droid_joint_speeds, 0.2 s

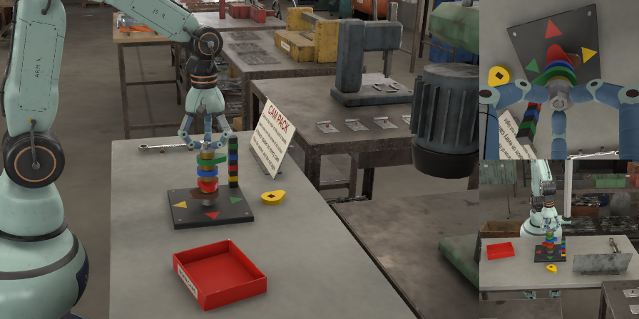R joints -13 -5 118 -3 56 -123, 342 75 165, 1 0 -100, -74 68 -1, 27, tips 0 -22 132, 19 10 132, -19 11 132. Torso joints 162. Base. Camera 186 -1155 640, 17 91 -38, 98 -19 0

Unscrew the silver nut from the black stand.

[-0.02, -0.01, 0.01, -0.03, 0.00, 2.13, 0.80, 0.000, 0.000, 0.000, 0.000, 0.000, 0.000, 0.000, 0.000, 0.000, 0.000, 0.000, 0.000, 0.00]
